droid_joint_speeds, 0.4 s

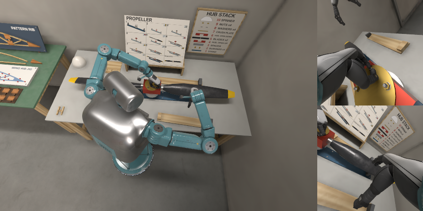R joints 76 69 -38 126 79 -90 35, 451 -289 293, 0 0 -100, 97 26 0, 96, tips 15 -22 118, 21 115 118, 4 117 120. L joints 116 30 -113 107 104 -35 -6, 458 17 170, 0 -1 -100, -24 97 -1, 1, tips 24 -36 107, 18 -58 109, 7 -45 63. Torso joints 275. Base. Camera -155 -367 1199, 42 23 -88, 55 -83 4

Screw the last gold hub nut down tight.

[0.00, 0.00, 0.00, 0.00, 0.00, 0.00, 0.00, 0.00, 0.000, 0.000, 0.000, 0.000, 0.000, 0.000, 0.000, 0.000, 0.000, -0.12, 0.01, 0.14, -0.10, 0.21, -0.14, -0.41, 1.00, -0.004, -0.002, -0.001, 0.000, 0.002, -0.004, 0.000, 0.000, 0.000, 0.000, 0.000, 0.000, 0.000]
